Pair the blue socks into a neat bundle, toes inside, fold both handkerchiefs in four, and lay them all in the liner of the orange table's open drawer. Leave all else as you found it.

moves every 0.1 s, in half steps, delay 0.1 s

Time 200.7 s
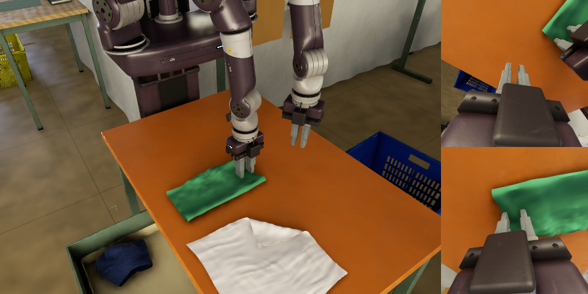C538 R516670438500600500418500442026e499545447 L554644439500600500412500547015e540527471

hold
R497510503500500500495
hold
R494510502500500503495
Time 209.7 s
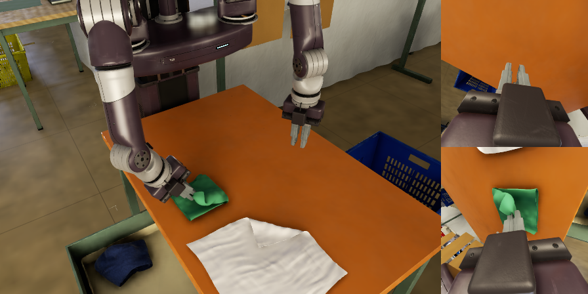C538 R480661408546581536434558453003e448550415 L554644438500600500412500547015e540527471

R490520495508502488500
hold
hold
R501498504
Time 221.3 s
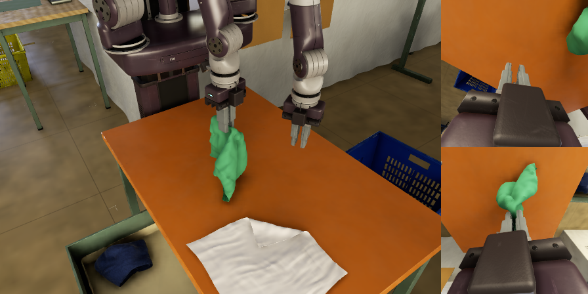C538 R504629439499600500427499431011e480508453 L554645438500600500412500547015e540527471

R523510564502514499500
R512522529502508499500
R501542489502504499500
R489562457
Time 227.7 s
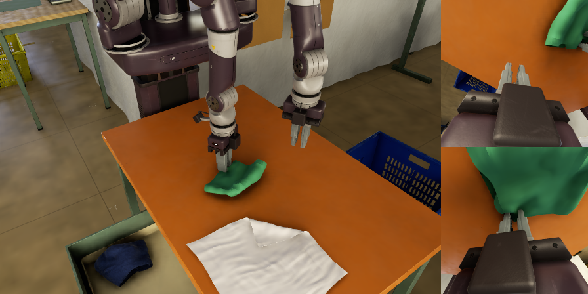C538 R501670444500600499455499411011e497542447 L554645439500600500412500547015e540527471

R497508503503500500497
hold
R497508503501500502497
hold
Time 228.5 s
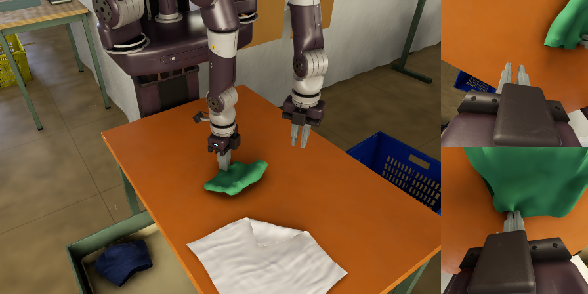C538 R501670444500600499455499411002e496542447 L554644439500600500412500547015e540527471

hold
R489476499501490502504 L481500508500492500511
R481446496501482502500 L463502518500486500500
R475432489500474500500 L450502524500484500500
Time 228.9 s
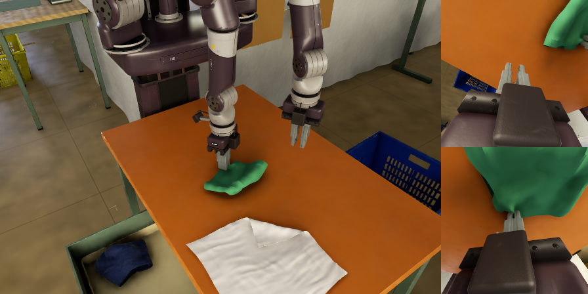C538 R500668444499600500457500410002e496541447 L553645439500600500411500545016e540526471

R468436487500466500500e459440495 L445504528500482500500e485494497
R467444483500462500500 L442506528500480500500e467494499
R465452480500462500500 L444506527500480500500
R463464479498462501500 L444508524500480500500
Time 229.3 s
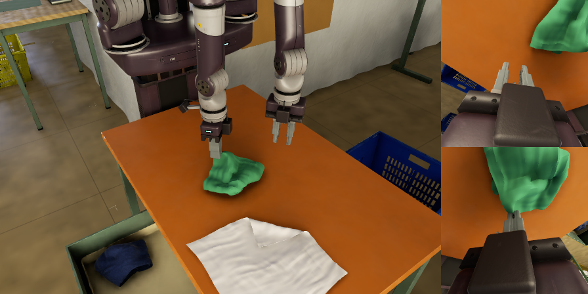C538 R494654441500600500481500402002e486526446 L540646445500600500405500531026e531524470

R464470476498462501500 L445510518500478500500
R461480475500462503500 L445514510500478500500
R460486474498462501500 L446516504501476502500
R458490472500464500500 L448518500501476502500
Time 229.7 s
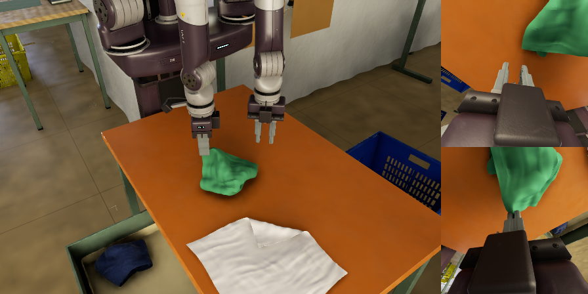C538 R487649437500600500506500400002e480522443 L530648448501600499402501517026e525525469

R457492471500464500500 L451518497498476501500
R458496472498464501500 L459516495498480501500
R461496475498466501500 L468512496498484501500
R476494487498478501500 L479506500500490500500
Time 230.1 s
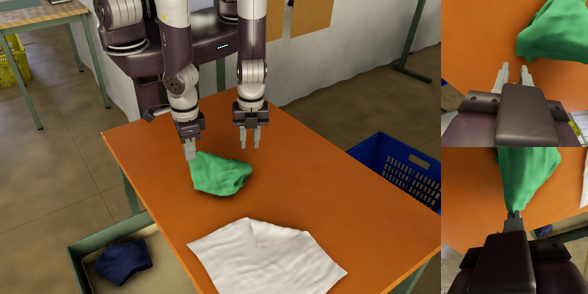C538 R477648430501600500535500406002e470521437 L519653447500600500400500499026e517529466

R492496496
hold
hold
hold
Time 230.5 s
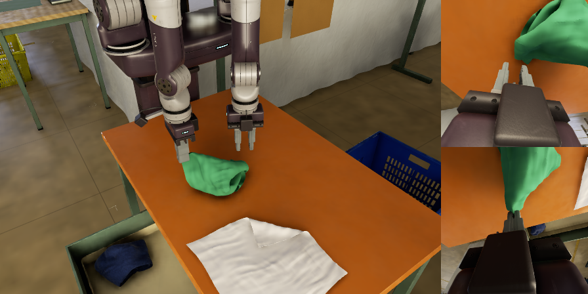C538 R475648429500600500541500409002e469521437 L517653447500600500400500496026e516529466

hold
R505470503 L509490511500502500500
R512440505 L520482517500504500500
R515434508 L522482520498506501500
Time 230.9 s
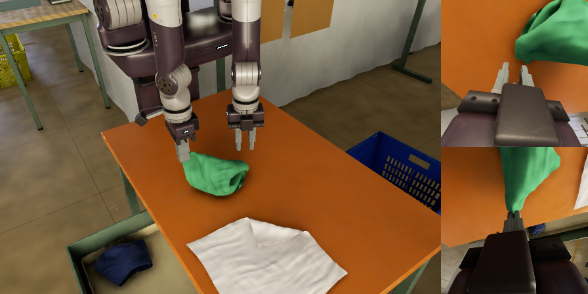C538 R475645429500600500541500409002e469519437 L518653447500600500400500496026e517528467

R512448511e506452510 L520484517
R509454511 L519486516500504500500
R508454509 L517486514502504499500
R511446509 L518484519502506499500
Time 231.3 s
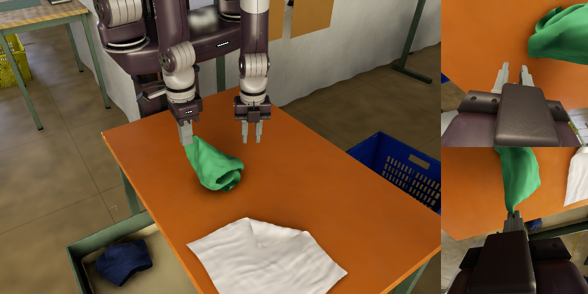C538 R478632430500600499541500409002e469505441 L523649451500600500400500500026e521524468

R520422512 L530476527500508500500
R529400512 L541472536500512500500
R535392517 L545472541500516500500
R537394519 L544476539500516500500
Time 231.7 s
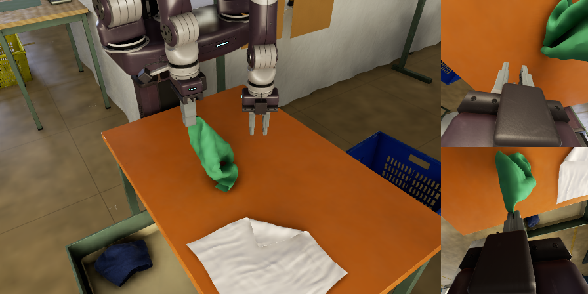C538 R482618431500600499541499409002e464495452 L529645455500600500400500506026e525520472

R538398517 L538480536500516500500
R536404514 L531484531500514500500
R529418512 L528488526502512499500
R521440509 L522490520502510499500
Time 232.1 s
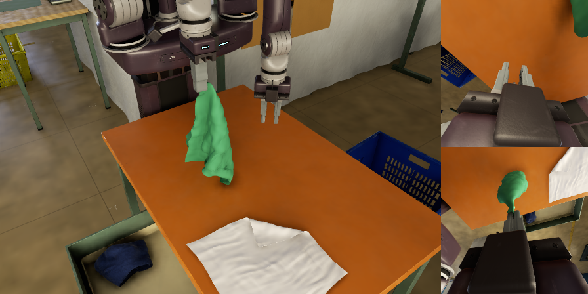C538 R490596435500600499541499409002e456487466 L537641463499600499402499518026e532515477

R510468505 L510494512
hold
hold
hold
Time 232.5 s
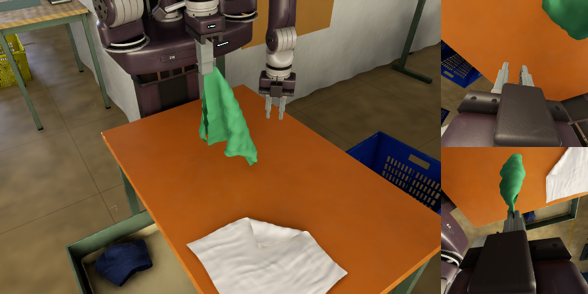C538 R493589436500600500541500409002e453485470 L540639465500600500402500522026e535514479

hold
R500498503
hold
hold
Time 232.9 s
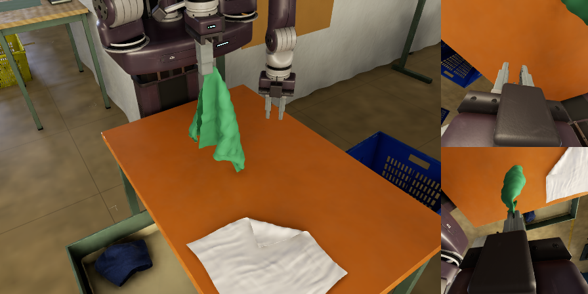C538 R492589436500600500541500409002e453485470 L540639465500600500402500522026e534514479

hold
hold
hold
hold
